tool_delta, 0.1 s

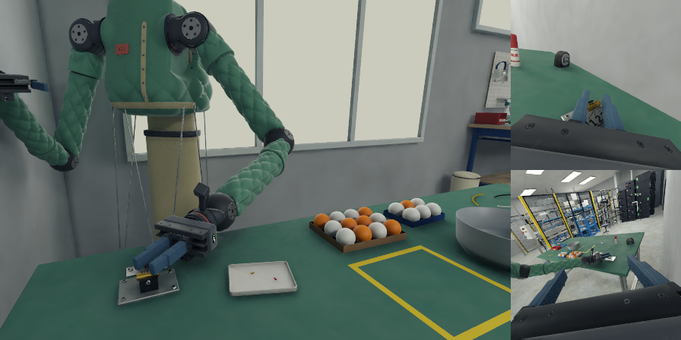R -612 -44 746, 84 13 -52, -53 5 -85, 110. L -172 251 408, -42 7 -91, -91 0 42, 24. Camera 295, 0 23 97, 100 0 0

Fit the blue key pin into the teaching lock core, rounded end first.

R500500500500500500500 L503500499500499500500
